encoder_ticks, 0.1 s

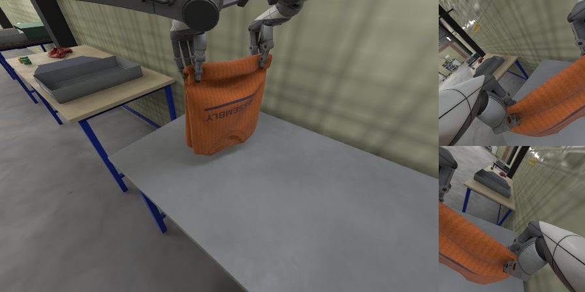R joints 124 57 -106 94 108 -48 30, 724 -118 1184, 0 0 -100, 87 49 0, 7, tips 15 31 135, 26 54 136, 5 54 136, -11 52 132. L joints 119 49 -87 111 88 -95 113, 623 65 1183, 0 0 -100, -87 -49 0, 5, tips 16 -33 135, 25 -53 135, 9 -54 137, -12 -53 131. Torso joints 657. Base. Head 0 42. Camera 140 -1 1362, 74 0 -67, 0 -100 0
3455,2692,844,3114,3279,1507,2393,7,15,31,135,26,54,136,5,54,136,-11,52,132,3406,2606,1057,3310,3049,972,3329,5,16,-33,135,25,-53,135,9,-54,137,-12,-53,131,657,0,0,2048,2048,2527

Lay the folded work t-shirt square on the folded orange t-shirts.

3502,2699,801,3194,3218,1516,2546,0,20,71,118,19,32,125,5,43,130,-11,47,129,3392,2661,1068,3360,3030,1001,3272,0,21,-72,118,19,-33,126,5,-41,130,-11,-48,129,657,0,0,2048,2048,2527
